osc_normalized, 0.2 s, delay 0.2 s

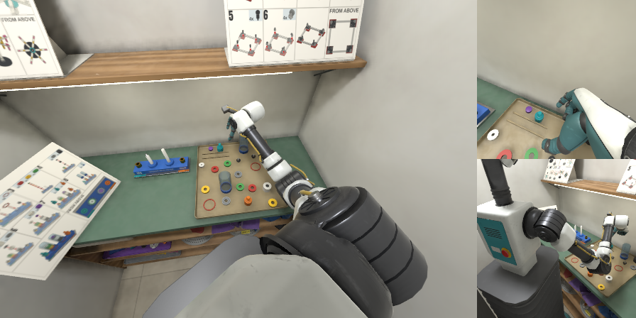R 565 -393 192, 19 33 -92, 87 -49 0, 47, tips 15 4 124, 15 89 125, 6 44 75, -10 40 66, -21 39 60. Base. Head -38 50. Camera 53 -52 720, 50 -39 -77, -62 -79 0

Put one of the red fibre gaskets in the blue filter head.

[-0.224, -0.101, -0.159, -0.001, 0.002, -0.096, 0.01, 0.000, 0.000, 0.000, 0.000, 0.000, 0.000, 0.000, 0.000, 0.000, 0.000, 0.000, 0.000, 0.000, 0.000, 0.000, 0.000, 0.000, 0.000, 0.000, 0.000]
